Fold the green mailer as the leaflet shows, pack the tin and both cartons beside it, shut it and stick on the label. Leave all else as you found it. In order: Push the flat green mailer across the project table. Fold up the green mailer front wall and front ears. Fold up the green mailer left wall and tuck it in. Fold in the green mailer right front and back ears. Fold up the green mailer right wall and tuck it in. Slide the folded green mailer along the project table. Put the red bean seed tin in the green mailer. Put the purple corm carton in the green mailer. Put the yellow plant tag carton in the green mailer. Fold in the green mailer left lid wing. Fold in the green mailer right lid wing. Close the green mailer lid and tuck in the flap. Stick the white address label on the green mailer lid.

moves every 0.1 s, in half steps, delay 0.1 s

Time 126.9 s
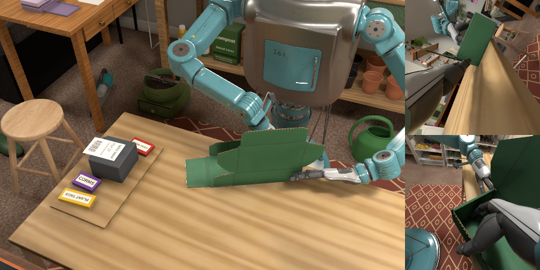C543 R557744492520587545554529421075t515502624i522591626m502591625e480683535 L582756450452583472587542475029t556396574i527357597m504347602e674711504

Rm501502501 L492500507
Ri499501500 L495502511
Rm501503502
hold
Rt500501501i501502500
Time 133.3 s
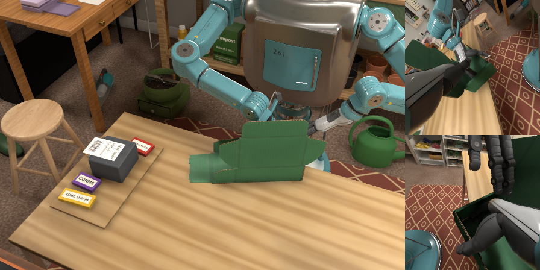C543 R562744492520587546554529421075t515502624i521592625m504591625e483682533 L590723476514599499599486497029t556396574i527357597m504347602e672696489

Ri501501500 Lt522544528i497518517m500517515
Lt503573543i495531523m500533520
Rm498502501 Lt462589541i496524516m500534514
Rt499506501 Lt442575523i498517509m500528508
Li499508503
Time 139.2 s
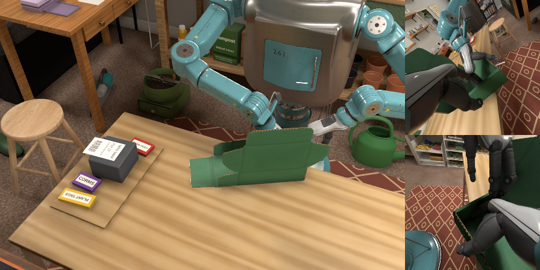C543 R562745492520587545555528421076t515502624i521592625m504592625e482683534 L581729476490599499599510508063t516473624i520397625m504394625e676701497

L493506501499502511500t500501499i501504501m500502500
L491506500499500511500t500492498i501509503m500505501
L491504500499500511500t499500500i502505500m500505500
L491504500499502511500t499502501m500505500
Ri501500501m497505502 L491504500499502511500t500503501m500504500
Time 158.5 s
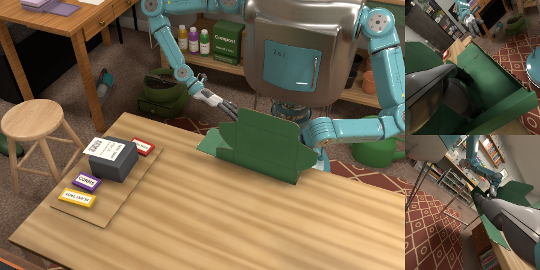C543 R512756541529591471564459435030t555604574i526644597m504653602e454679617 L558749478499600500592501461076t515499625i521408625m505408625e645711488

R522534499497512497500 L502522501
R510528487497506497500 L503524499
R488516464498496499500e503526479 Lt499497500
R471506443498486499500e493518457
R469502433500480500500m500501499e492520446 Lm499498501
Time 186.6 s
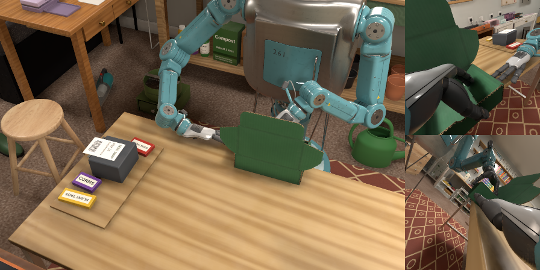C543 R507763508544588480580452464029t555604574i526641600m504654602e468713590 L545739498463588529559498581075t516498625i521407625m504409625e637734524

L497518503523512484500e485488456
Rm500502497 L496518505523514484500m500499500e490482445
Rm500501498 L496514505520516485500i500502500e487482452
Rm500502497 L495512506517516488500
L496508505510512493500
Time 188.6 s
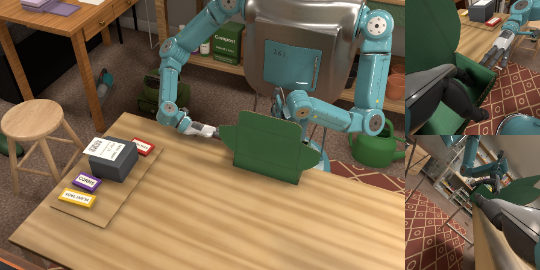C543 R508763511545587479579450463028t555604574i526641600m504653601e468713594 L543744501495587550574469560073t515499624i518413625m504410625e629726505

R515502496m502501500 L475504515i503492500e485492489
R516502494m502501500 L475506515t499498501i504490500e485492489
R516504494m502502499 L479506512t499496500m500497500e488494492
R515504496m502501500 Li505489499
Rm502501500 L493504506t500496500i506491499m500495500
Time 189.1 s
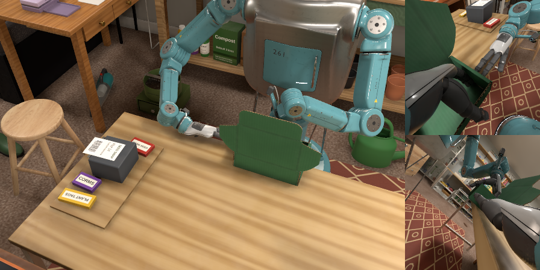C543 R508763510546586478578449463028t555604574i526641600m504652604e469714594 L540744503495587550574469560074t514499624i518410625m504410625e627724502

Rm502502498 Lm500495501
Rm502503496 Lt500497501i507490499m500495501
Rm502503496 Lm500494501
Rm502504496 L493506506i508490499
L494510504
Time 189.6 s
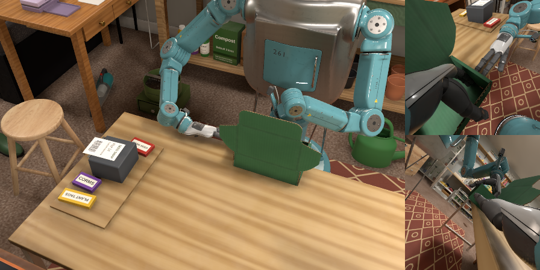C543 R508763510546586478578449463028t555604574i526642600m504652603e469714594 L540744503495587550573469560074t515499625i519410626m505410625e627724502

R510502498 L496512505t501497500i508490498m499494501
R508502497m502502498e491492491 L497514503i509490498
R505502498m502501499 L498514504m498493501
R504500500m502501499 L498514504t499497500i509489498
R502502501 L499512502m497492501
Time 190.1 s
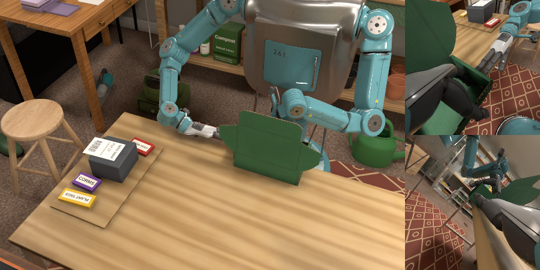C543 R508763510546586479578450463028t555604574i526642600m504652604e468713593 L541745503495587550574470560073t517497624i521409625m507409625e628725503

R499502502m502505494 L499512502t498498500
R497502503m503505493 Lt497498501m496492502
R492496503502498505500 L499512502i508490499
R482466510507502514500m502500499 Lt497499500m495493502
R474436514512504523500m501502496
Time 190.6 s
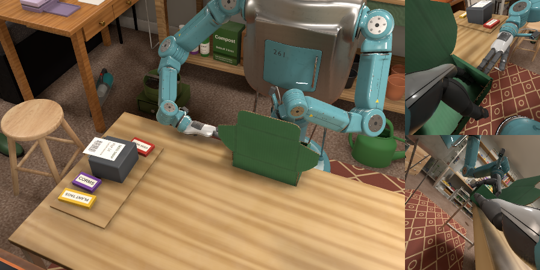C543 R505759512539590482581457461029t555604574i526642599m506653603e465710595 L541744503494587550575471560075t515496625i522406625m507407625e628725503

R477418503513504526500m499501498 Lt498500500i506493499
R490414484512500523500m498500500 Lt499501500m494495501
R499412473511498520500 Li505494499m493495501
R503414469510498518500m499499500 Li505495499m493496501
R518426460503498508500 Lt500501500i504496499
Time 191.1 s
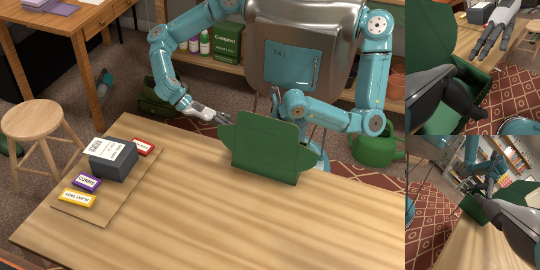C543 R503738509521597490588476458027t555604574i526642599m505651605e457698590 L540744503494587550575471560076t514497625i523405625m507407625e628725503

R534440450497496497500m500499500 Lm492497501
R544450443496496489500m500504495e512506440 Li504497499
R543456445495498487500e515506443 Lt501500499i504497499m491497501
R529474465e511504466 Lt501500499
R511492485498500495500e505502489 Li504497500
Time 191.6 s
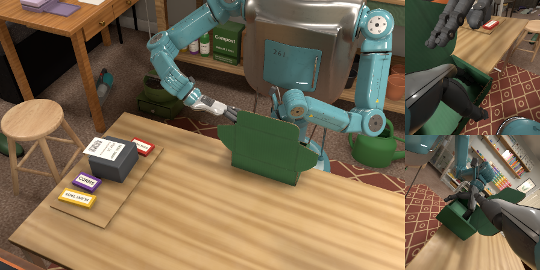C543 R513726497527595488587470461027t555604574i526642599m505650606e460699577 L540744503494587550575472559076t515498624i522406625m504408626e628725503

Re500502500 Li503497500
Li503498500
Lt500500501
Rm500499500 Li502498500
Rm500503496
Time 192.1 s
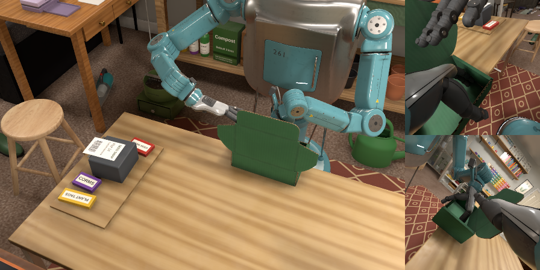C543 R513726496529595487586469461026t555604574i526642599m505648608e460699576 L540744503494587549575472559076t515498625i522407625m503408625e628725503

R498502499
Li502499500m496495500
hold
hold
Lm497495501
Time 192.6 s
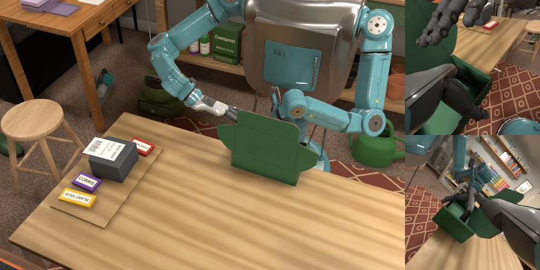C543 R513726496529595487586469461027t555604574i526642599m505650607e460699577 L540744503494587550575472559076t515498625i522407625m503408625e628725503

Rt503498501i500501499 Lt501500499i501500500
Rt519481512i499493508m500498501 L504516502
Rt521453530i497484515m500483512
Rt500425544i496474520m499467516 Lm498495501
Rt457411539i496473516m499464513
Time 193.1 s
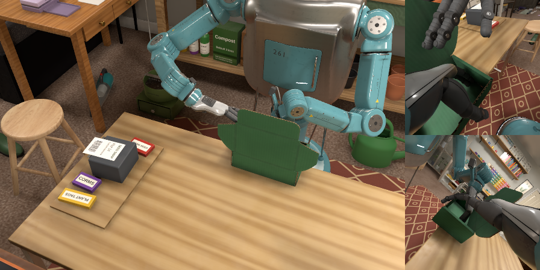C543 R513726496528595487587469461061t571546612i523620618m504624622e460699577 L540744503494587550575472559075t515498624i522407625m503409625e628725503

Rt446430521i498480510m500478506
Rt456459504i499491504m500489502 Li500501500
Rt478481497 Lm498494501
Lm499494501
Rt498506500i501501500m500489501 Lt500500501
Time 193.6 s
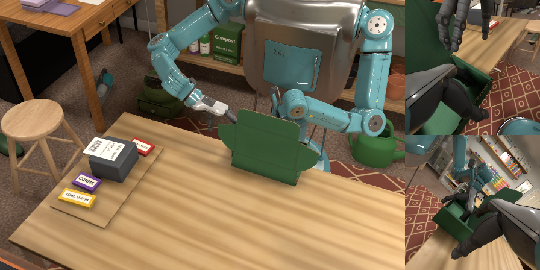C543 R513726496529595487587469461096t518489624i521605624m504607626e460699577 L540744503494587549575472559075t515498624i522408625m503409625e628725503

Rt502519502i501488503m500485501 Li499500501m499494502
Rt502526504i502485504m499485501
Rt502525501i502485503m499489501 Li499500500
Rt502524500i501485502m499490502
Rt503522498i500485501m500490501 Lm499493501
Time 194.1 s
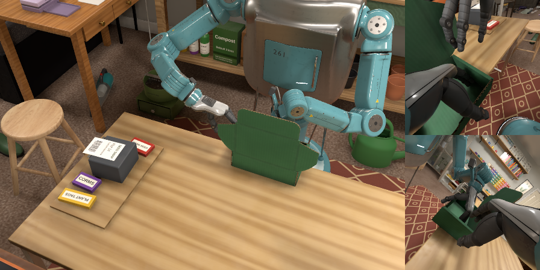C543 R513726496528595487587469461051t520521627i523587629m503587628e460699576 L540744502494587549575472559075t515499625i521408626m504409625e628725503

Rt502514498i499485500m500490501
Ri499485499m500489500 Lt499499500
Ri498485498m500489499
Ri499486497m501489499 Lt499499499
Ri499490497m501489498
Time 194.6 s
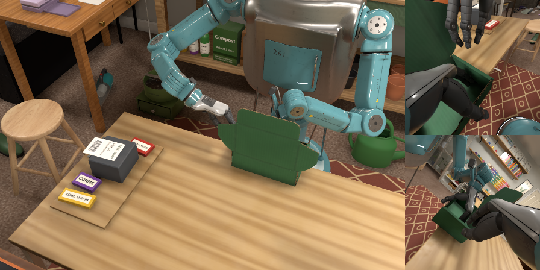C543 R513726496529595487587469461016t522536625i521562627m503570628e460699577 L540744502494587549575471560075t515498624i521408626m504409625e628725503

Rm501490498
Rm500491498
R502502496t493501500i500498500m500495499 Lt500500501
R525510485500502500500t493501499i500499500m500499499 Lm499492502
R547520473500504500500t496509497i500494498m500498499
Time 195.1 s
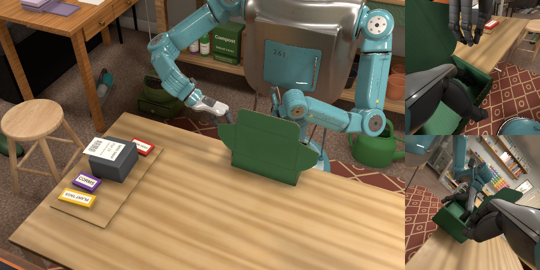C543 R515727495528595487586469460006t517536624i521556625m504558625e460700575 L540744502494587549575471560075t515498624i521408626m504409625e628725503

R547524473t498502500i500499500m500499500 Lt501500500m499492501
R532524482t500507498i500496499m500497499
R515522491t501511496i499493497m500495498
R505518498t500499500i500501500m500500501
Rt500498501i500501500m500501501
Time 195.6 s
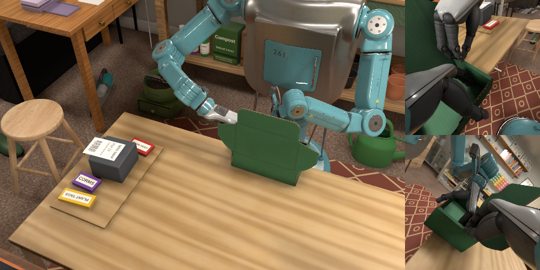C543 R522732491528595487586469459000t515543622i521553624m504554624e464703571 L540744502494587549575471560075t515498624i521408626m504408625e628725503

R498504499t500495502i500503501
R498502499
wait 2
R498504499 Lm499491501
R497506501 L500516504
R497508501
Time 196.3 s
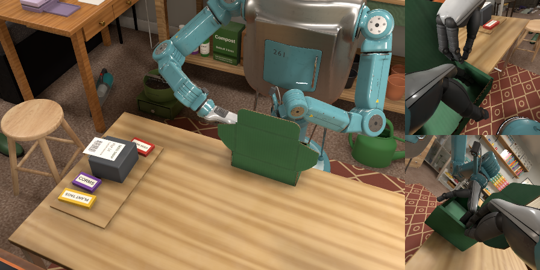C543 R522733491528595486586469459003t515538624i521556625m504556625e464704571 L540744502494587549575471560075t515498624i521408626m504409625e628725503

L498516505
R498510499i500499500
R498512499m500499501
R497514501
R497518501
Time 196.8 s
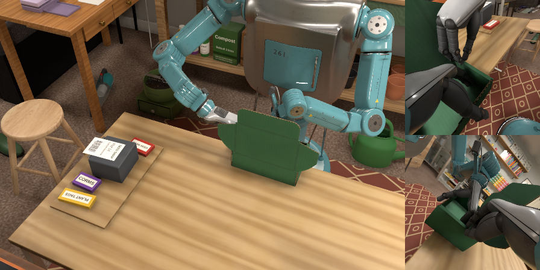C543 R522733491529595486586468460003t515538624i521556625m504556625e465704572 L540744502494587549575471560075t515499624i521408626m504409625e628725503

R497522501 Lm500490501
R497526501
Ri500498500
Ri500497500 Lm500489501
Ri500496499
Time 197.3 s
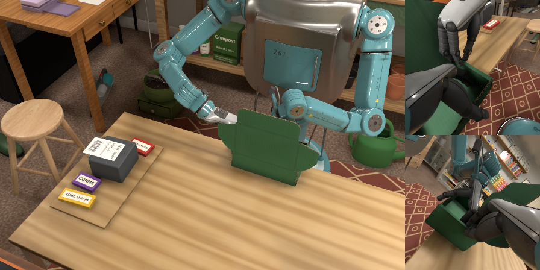C543 R522734491529595485586467460004t515537625i521557626m504556625e465704572 L540744503494587549575471560075t515498624i521408626m504409625e628725503

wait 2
Ri500495499 L500510504
Ri500495498m500499502 L504506502m501489501
L506500501
L510488498
R497516503i499495498 L519452493
R497510503i499495498m500501502 L527422488500502500500m500502500
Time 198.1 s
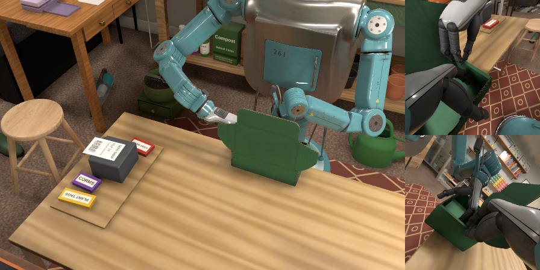C543 R522734491529594485586467460004t515537625i522557626m504555625e465704572 L542742503495586551575469559080t515498624i521408626m505399626e628724501

R497504501 L522434486493512501500m499508499
R497498501t500502499 L510466487485522504500m499509499
R497490501 L501488487480528506500
R497478503t500503499 L501496489478528505500
R480456515i500500501m500499499 L501498494486518502500
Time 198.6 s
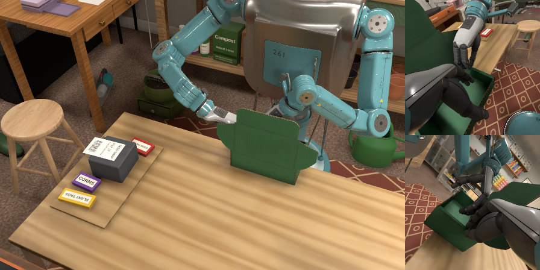C543 R522732491528595487586469459002t515537624i521552624m504556627e464703571 L546731499500592540584479550076t515498624i521408626m504407625e629719495

R464442525t500500501i500503501
R473456521t500499500i500503501 L500500500500502500500
R490484508m500500499
hold
R500502500
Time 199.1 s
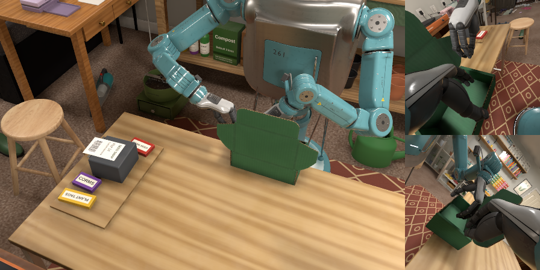C543 R517723495528595486586469459003t515538624i521555625m504555625e460699575 L546730498501593536587481545075t515498624i521408626m504408625e629718494

hold
L500502500
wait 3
R469478523t500494500i500507500m500507500 L500500496489512504500
R441456543500502500500t500488500i500513500m500512500 L500498491480524506500
R441460543501512503500t500484501i500517501m500513500e468458560 L500498491475530506500
